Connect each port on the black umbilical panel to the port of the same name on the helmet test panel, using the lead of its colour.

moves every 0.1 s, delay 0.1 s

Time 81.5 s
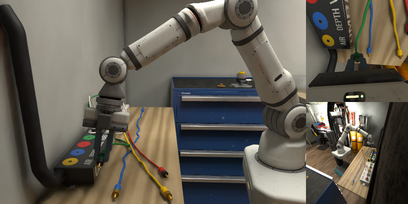C514 R465572390484597480599516501015e556478424

R496475525515490507500
R496478526515490507500
R496481528516490507500
R495484528516490507500
R495485529516490507500
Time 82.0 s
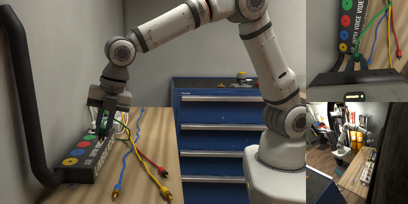C514 R463561404473596504593525525015e563474425

R495488530515490507500
R494490530515490507500
R493492529515490507500
R492494529516490507500
R492497529516490507500
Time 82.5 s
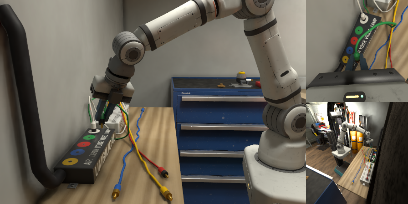C514 R460555418460589521584527547015e568471427

R491500528515490508500
R490502527515490508500
R489504527515490507500
R487507525516490507500
R486510523516490507500
